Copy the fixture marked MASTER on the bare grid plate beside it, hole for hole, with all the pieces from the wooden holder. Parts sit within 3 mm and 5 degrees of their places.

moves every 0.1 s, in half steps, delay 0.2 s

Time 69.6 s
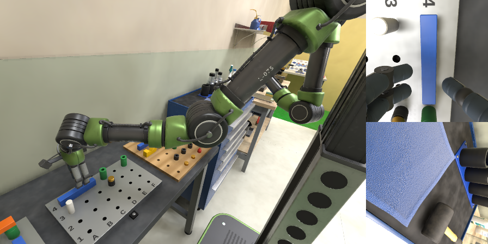C528 R597586523467567567471426560126t500425646i512574647m488574647e645565423 L426621359501600498430502571031t500525646i512476647m488476647e524554351

L554488555502606499500
L554496557502608499500
L554498555502608499500
L556498556501608497500
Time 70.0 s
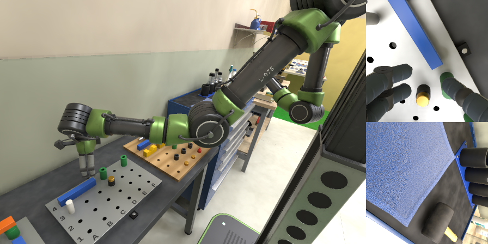C528 R597586523467567567471426560126t500425646i512574647m488574647e645565423 L433617367500600497474503597032t500525646i512476647m488476647e524554353

L556498556501608497500
L554500557501608497500
L542502559499606504500
L531504563500602511500
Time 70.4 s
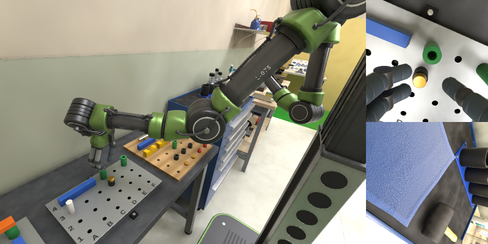C528 R597586523467567567471426560126t500425646i512574647m488574647e645565423 L442617376498600498537503593032t500525646i512476647m488476647e523554356

L514506569499598520500
L501508574497596527500
L497508575494600532500
L500506578492604532500
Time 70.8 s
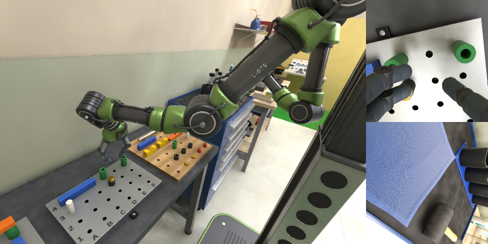C528 R597586523467567567471426560126t500425646i512574647m488574647e645565423 L446618387490599501583508556032t500525646i512476647m488476647e523553361

L510504577489610529500
L521502577486614526500
L534500573482620521500
L548500568478622516500
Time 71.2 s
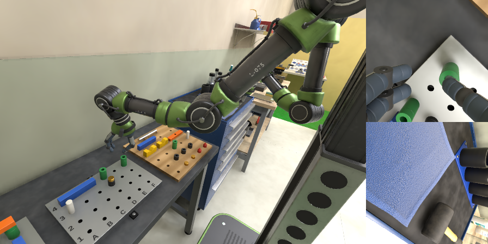C528 R597586523467567567471426560126t500425646i512574647m488574647e645564423 L446620401474596508596527497032t500525646i512476647m488476647e525553368

L563498563474622509500
L573496557472618504500
L585494548469614496500
L591492542469610492500
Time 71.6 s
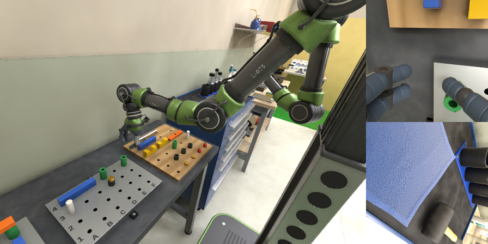C528 R597586523467567567471426560126t500425646i512574647m488574647e645564423 L456620414475596516560528425032t500525646i512476647m488476647e535557375

L599490535470604487500
L606490528471600485500
L610490522472594482500
L607492521474592482500
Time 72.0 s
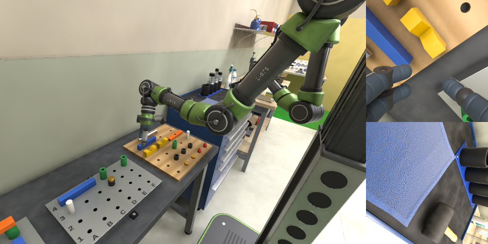C528 R597586523467567567471426560126t500425646i512574647m488574647e645564423 L473618420489599510503510401032t500525646i512476647m488476647e545560377

L591494529483594487500
L574498541491600493500
L560500549497604499500
L555500553498606501500
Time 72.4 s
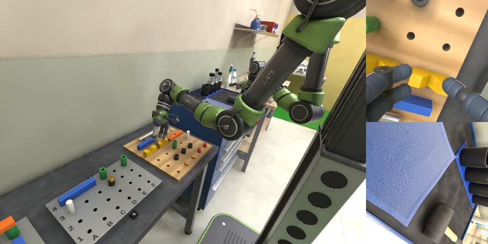C528 R597586523467567567471426560126t500425646i512574647m488574647e645565423 L488617424500600501456501410032t500525646i512476647m488476647e552563375

L555504553501606502500
L555512553500606500500
L551526548500598500500
L543534542502586499500
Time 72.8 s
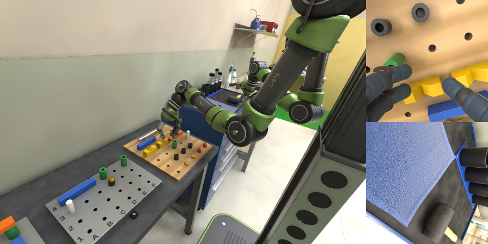C528 R597586523467567567471426560126t500425646i512574647m488574647e645565423 L497618433500600500412500453032t500525646i512476647m488476647e561565371

L532536531503566501500
L523528522503544501500
L512518510502524499500
hold
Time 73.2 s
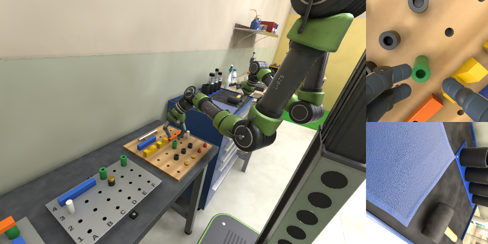C528 R597586523467567567471426560126t500425646i512574647m488574647e645565423 L504623440500600499400500501032t500525646i512476647m488476647e565566366

hold
hold
hold
hold
hold
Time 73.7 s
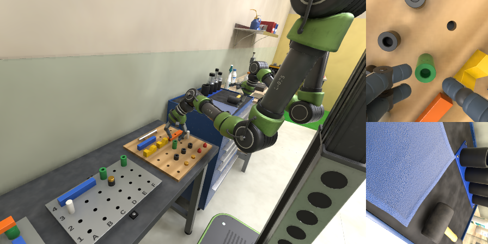C528 R597586524467567567471426560126t500425646i512574647m488574647e645565423 L505625441500600500400500508032t500525646i512476647m488476647e566567365

L501500496
hold
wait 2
L501510497
L501522497
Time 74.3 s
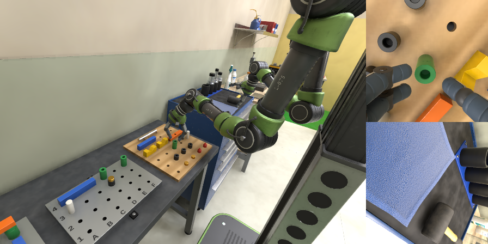C528 R597586523467567567471426560126t500425646i512574647m488574647e645565423 L505625441500600500400500507032t500525646i512476647m488476647e566567365

L503540497
L501550497
L501550497
L501540497
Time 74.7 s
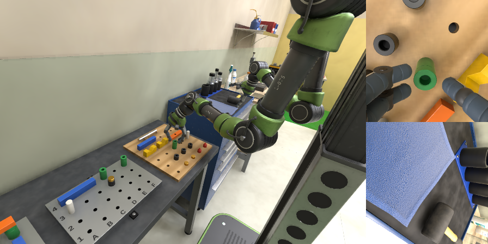C528 R597586523467567567471426560126t500425646i512574647m488574647e645565423 L505630441500600500400500507032t500525646i512476647m488476647e566567365

hold
L501510497
hold
hold
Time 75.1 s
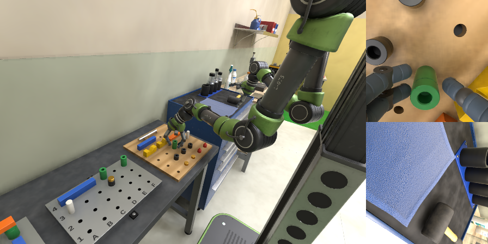C528 R597586524467567567471426560126t500425646i512574647m488574647e645565423 L505636441500600500400500507032t500525646i512476647m488476647e566567366

hold
L502498499t500495500i500505500m500504500
Lm500505500
Lt500494500i500505500m500505500
Lt500494500i500506500m500505500
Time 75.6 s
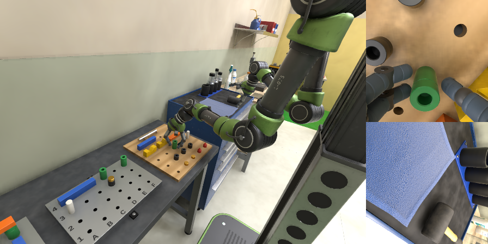C528 R597586523467567567471426560126t500425646i512574647m488574647e645565423 L505636441500600500400500507028t500523646i512478647m488478647e566567366

Lt500494500i500505500m500505500
Lt500500499i500506500m500501500
Lt500496498i500502499m500503499
Lt500492497i500505498m500506498
Lt500488496i500506497m500508497
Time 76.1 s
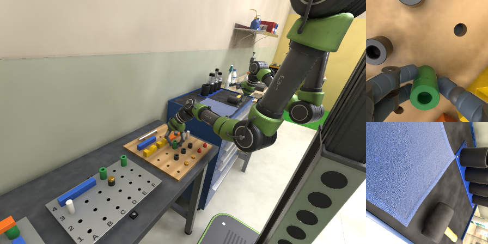C528 R597586523467567567471426560126t500425646i512574647m488574647e645565423 L505636441500600500400500507019t500518646i512483647m488482647e566567366

Lt500491497i500505498m500506498
Lm500507498
Li500506498
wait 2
L501488497t500491497m500508497
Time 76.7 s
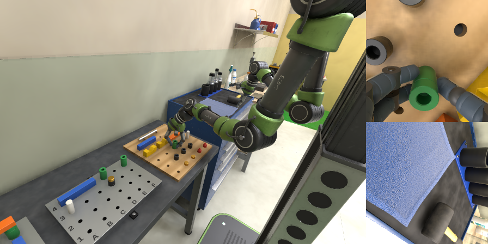C528 R597586523467567567471426560126t500425646i512574647m488574647e645565423 L505636441500600500400500507017t500517645i512484647m488482647e566567366

L501474497
L500448500i500507498
L499428498
L494418489501498502500t500490496i500507497
L484424474500496500500t500489496i500508497m500509497
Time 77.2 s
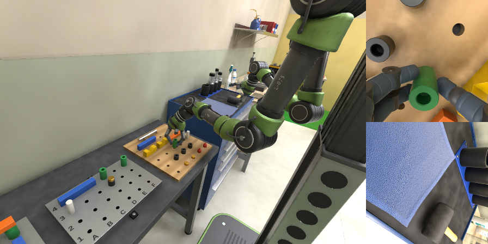C528 R597586524467567567471426560126t500425646i512574647m488574647e645565423 L505633441500600500400500507017t500517645i512484647m488482647e566567365

L465444451500492500500
L447466428499488498500
L428484405499484498500
L417492392500482500500
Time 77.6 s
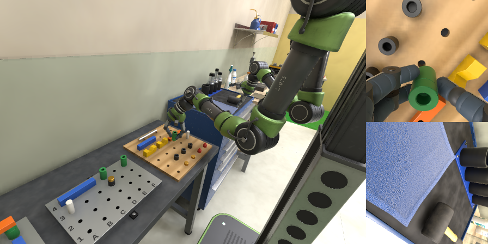C528 R597586524467567567471426560126t500425646i512574647m488574647e645565423 L503620437500600500400500505017t500517645i512484647m488482647e567567363

L411498383500482500500
L408498380500482500500
L408498380500480500500
L408496380498480501500
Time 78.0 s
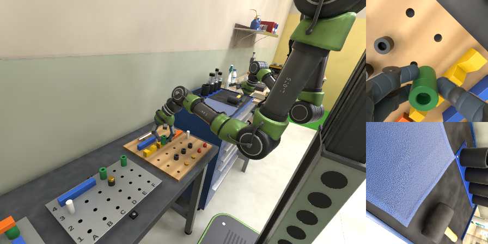C528 R597586523467567567471426560126t500425646i512574647m488574647e645565423 L489618420501600501400501496017t500517645i512484647m488482647e567567359

L408496380498480501500
L408498380498480501500
L410498379500480500500
L408498380500480500500
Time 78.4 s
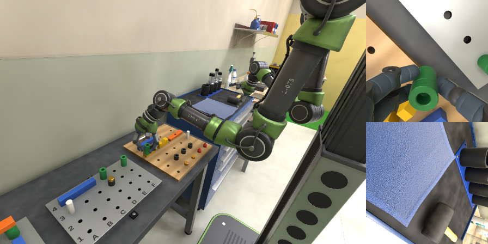C528 R597586523467567567471426560126t500425646i512574647m488574647e645565423 L473618400502600501401502484017t500517645i512484647m488482647e564567359

L408496380500482500500
L408498380498482501500
L409502382498480501500
L411508383498480501500
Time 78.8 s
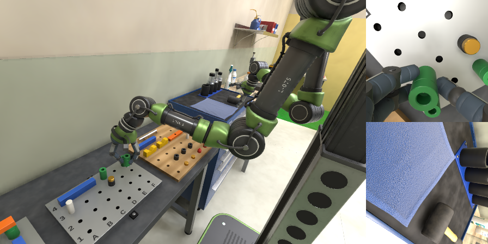C528 R597586523467567567471426560126t500425646i512574647m488574647e645565423 L457619379503600501404503473017t500517645i512484647m488482647e555566359

L417520392500482500500
L427532403500484500500
L446534426500488500500
L464526451499492503500
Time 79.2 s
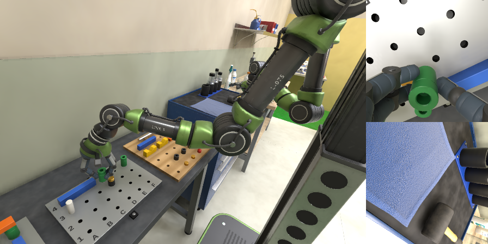C528 R597586523467567567471426560126t500425646i512574647m488574647e645565423 L441620360503600501408503462017t500517645i512484647m488482647e542562357

L483512476
L495504491
hold
hold
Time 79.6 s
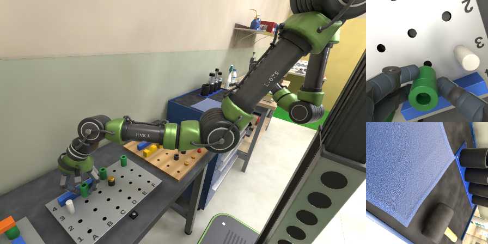C528 R596586523467567567471426560126t500425646i512574647m488574647e645565423 L433626349503600502410504457017t500517645i512484647m488482647e533559354

L503496501
hold
L503500501t500490497m500510496
L503506501
L505514502
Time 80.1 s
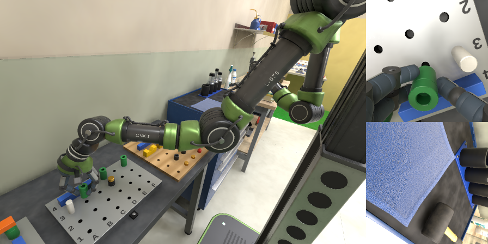C528 R597586523467567567471426560126t500425646i512574647m488574647e645565423 L433626349502600501410503457017t500517645i512484647m488482647e533559354

L504518501
L503520501
L502516499
L502516499
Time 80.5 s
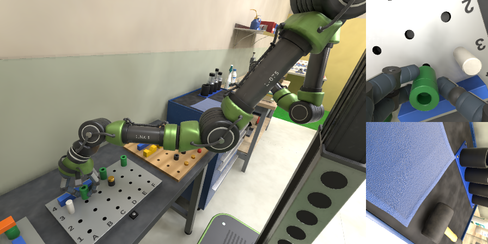C528 R597586523467567567471426560126t500425646i512574647m488574647e645565423 L433628349502600501410503457017t500517646i512484647m488483646e533559354

L502514499
L503514501
L503512501
L503508501
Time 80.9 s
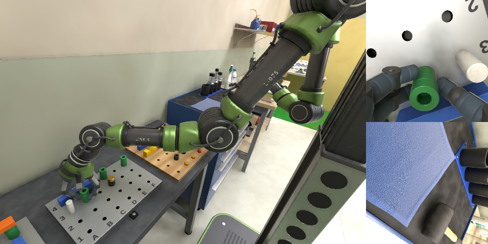C528 R597586523467567567471426560126t500425646i512574647m488574647e645565423 L433632349502600501410503457017t500517646i512484646m488483646e532559354

L503504501
hold
hold
Lt500492498i500506498m500507498
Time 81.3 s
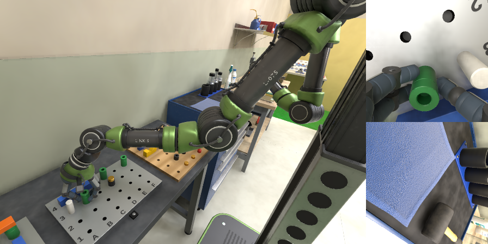C528 R597586523467567567471426560126t500425646i512574647m488574647e645565423 L433634349502600501410503457017t500517645i512484646m488482646e532558354

L502498499t500497499i500502499m500503499
L502496499t500501500i500499500m500499500
L502494499t500502500i500498500m500498500
L503484501t500503500i500497500m500497500
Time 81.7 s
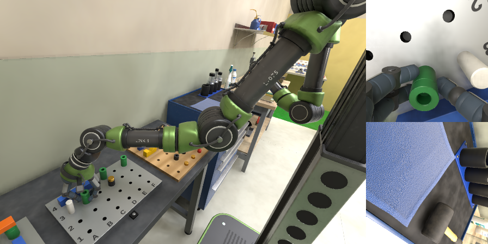C528 R597586523467567567471426560126t500425646i512574647m488574647e645565423 L433634349502600501410503457018t500517646i512483647m488482647e532558354

L503472501t500504500i500496500m500496500
L505452502t500504500i500496500
L509438507m500499500
L522440526500504500500
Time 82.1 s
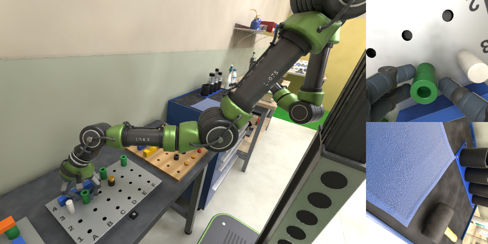C528 R597586523467567567471426560126t500425646i512574647m488574647e645565423 L433631349502600501410503457025t500521646i512479647m488478647e532559354

L539454550500510500500
L562474580499516498500
L579486603500520500500
L592494622500522500500
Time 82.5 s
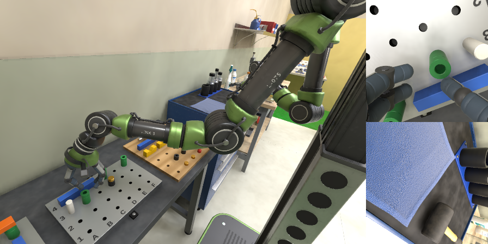C528 R597586523467567567471426560126t500425646i512574647m488574647e645565423 L437622355502600501409502460029t500523646i512477647m488478647e537561355

L599498628500524500500
L602500631500526500500
L602500631500526500500
L602500631502524499500
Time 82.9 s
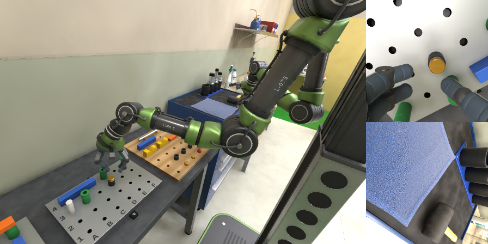C528 R597586523467567567471426560126t500425646i512574647m488574647e645565423 L452621375502600500404502472029t500523646i512477647m488478647e550565359

L600500632502524499500
L600500632502524499500
L600500632500526500500
L600500632500526500500
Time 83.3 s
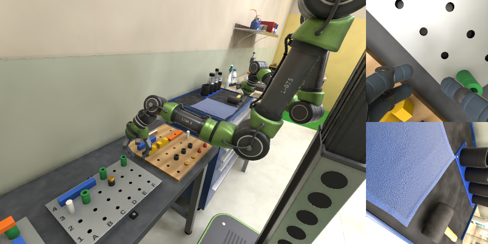C528 R597586523467567567471426560126t500425646i512574647m488574647e645565423 L470621398501600500401501487029t500523646i512477647m488478647e561567359

L602500631502526499500
L602500631502524499500
L600498632502524499500
L600498632502524499500
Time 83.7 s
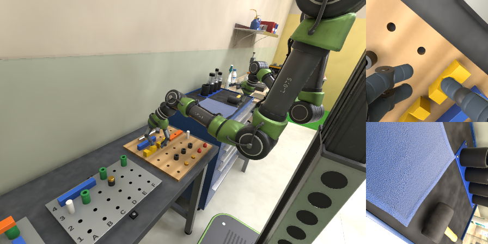C528 R597586523467567567471426560126t500425646i512574647m488574647e645565423 L487621420501600499400501502029t500523646i512477647m488478647e566567360

L600500632502526499500
L600500632502526499500
L600502630502526499500
L591504623502522499500
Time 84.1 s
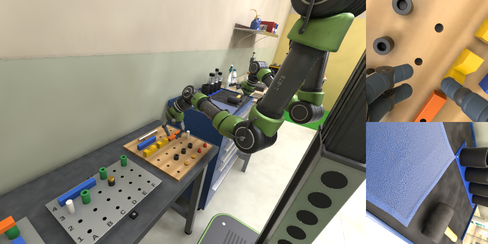C528 R597586523467567567471426560126t500425646i512574647m488574647e645565423 L504621443500600499401500516029t500523646i512477647m488478647e565567365

L581510609502520499500
L561512580502516499500
L542510553
L522506526502506499500
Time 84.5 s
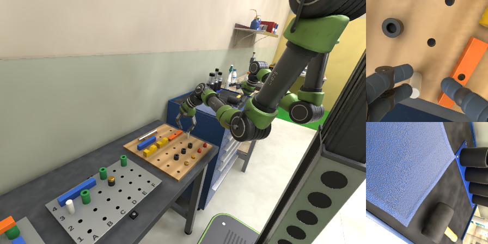C528 R597586524467567567471426560126t500425646i512574647m488574647e645565423 L521623465500600499405500530029t500523646i512477647m488478647e565564378

hold
hold
hold
hold
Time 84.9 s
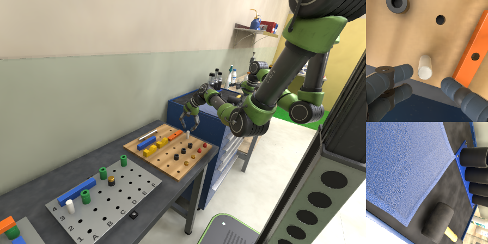C528 R597586524467567567471426560126t500425646i512574647m488574647e645565423 L523624469500600500406500533029t500523646i512477647m488478647e565563380

L501510497
L501522497
L501544496
L501556496
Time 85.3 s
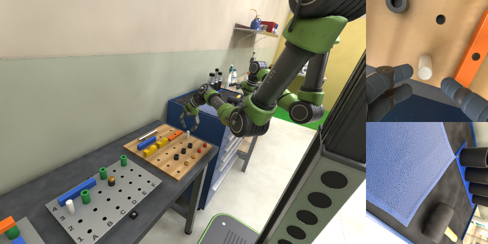C528 R597586524467567567471426560126t500425646i512574647m488574647e645565423 L523625469500600500406500533029t500523646i512477647m488478647e565563380

L501556496
L501544497
L501526497
hold
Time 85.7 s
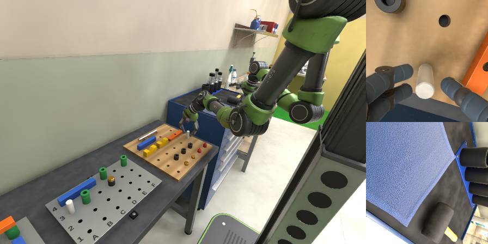C528 R597586524467567567471426560126t500425646i512574647m488574647e645565423 L523634468500600500406500533029t500523646i512477647m488478647e565563381

hold
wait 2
Lt500494500i500506500m500506500
hold
Lt500494500m500506500
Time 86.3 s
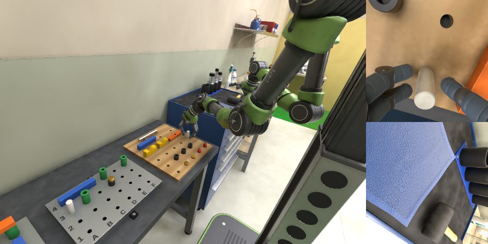C528 R597586524467567567471426560126t500425646i512574647m488574647e645565423 L523636468500600500406500533029t500523646i512477647m488478647e564563381

Lt500494500i500506500m500506500
Lt500494500i500506500m500506500
Lt500494500i500506500m500506500
Lt500500499i500506500m500506500
